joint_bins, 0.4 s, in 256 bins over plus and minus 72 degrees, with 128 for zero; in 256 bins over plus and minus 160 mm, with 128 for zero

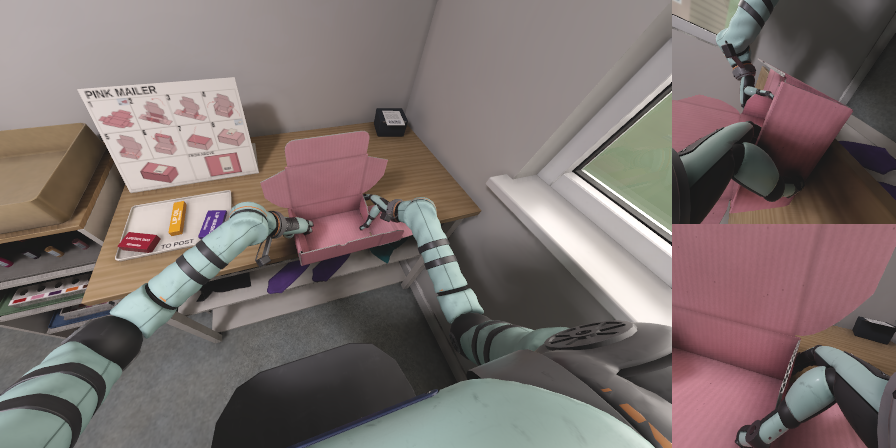R joints 15 17 7 95 64 -66 28, 535 -241 812, 17 58 -80, 98 -11 13, 81, tips 24 -13 100, 17 84 105, 3 86 105. L joints 47 22 -48 91 63 -64 -16, 503 -36 826, 38 -1 -92, -8 100 -4, 24, tips 13 -21 104, 18 -57 104, 4 -57 104. Torso joints 252. Base. Camera 128 -22 1369, 56 -19 -80, -28 -96 3

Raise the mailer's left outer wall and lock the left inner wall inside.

128 128 128 128 128 128 128 255 128 128 128 128 128 128 128 128 128 129 128 128 128 129 125 130 23 128 123 126 128 132 127 128 131 127 128 128 128 128
